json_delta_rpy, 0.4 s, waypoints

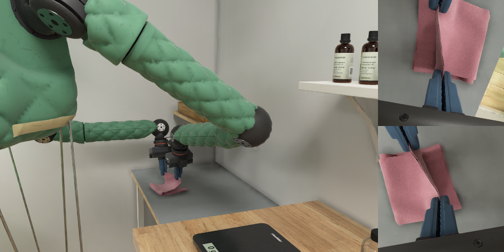R 737 1 868, 19 24 -95, 90 -42 7, 2. L 757 102 859, -17 -26 -95, -91 42 5, 2. Base. Camera -360 -895 1360, 78 60 -18, 61 -80 0

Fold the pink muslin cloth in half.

{"right": {"position": {"x": 10.7, "y": -5.7, "z": -30.1}, "rotation": {"roll": 1.0, "pitch": 0.7, "yaw": 0.0}, "grip": 0.01}, "left": {"position": {"x": 14.2, "y": -6.5, "z": -24.6}, "rotation": {"roll": 1.6, "pitch": 4.2, "yaw": 0.1}}, "base": {"forward": -0.1, "left": -0.1, "turn_left": 0.0}}
